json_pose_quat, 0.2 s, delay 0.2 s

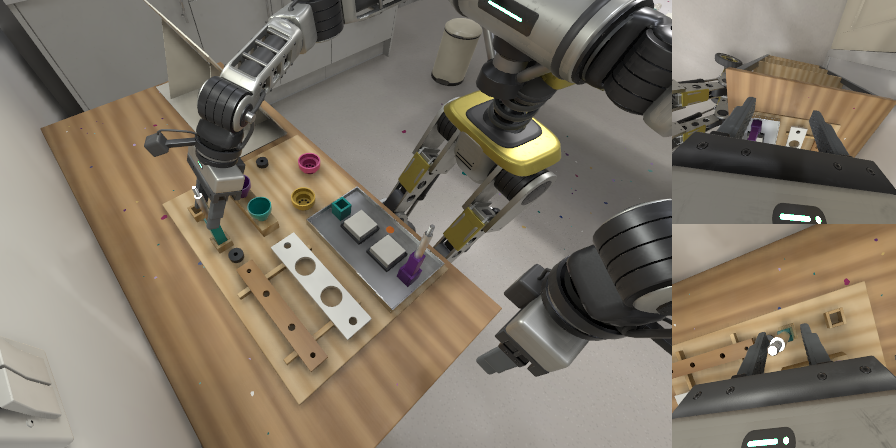R 661 -27 922, 42 5 -91, 12 -99 0, 45. L 386 393 1010, 0 -1 -100, 98 18 0, 76. Base. Camera 627 380 1398, -28 -49 -83, -89 46 3
{"right": {"position": [0.661, -0.027, 0.922], "rotation": [0.014, -0.975, -0.060, -0.214], "gripper": 0.045}, "left": {"position": [0.386, 0.393, 1.010], "rotation": [0.002, 0.642, 0.767, -0.002], "gripper": 0.076}, "base": [0.000, 0.000, 0.000]}

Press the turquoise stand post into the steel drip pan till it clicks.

{"right": {"position": [0.671, -0.025, 0.916], "rotation": [0.014, -0.975, -0.060, -0.216]}}
